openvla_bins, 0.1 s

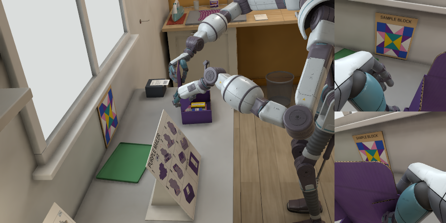R 65 -176 2266, 9 97 -24, -99 10 4, 3, tips 21 35 153, 30 58 153, 6 57 152. L 89 -58 2029, -7 43 90, 95 -26 20, 46, tips 21 -25 153, 30 -91 155, 6 -91 155. Base. Camera 1941, -11 -87 -48

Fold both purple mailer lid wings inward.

128 128 128 128 128 128 0 128 128 128 128 128 128 128 128 128 123 127 133 129 141 133 99 128 128 128 128 128 128 128 128 128 128 128 128
